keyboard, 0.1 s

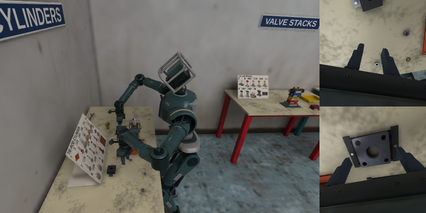R -294 917 1285, 1 100 0, -12 0 99, 98. L -171 853 825, 1 100 0, 40 -1 92, 38. Base. Camera 967, 2 48 88, 100 -5 0

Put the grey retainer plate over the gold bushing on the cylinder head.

R> f8 e1
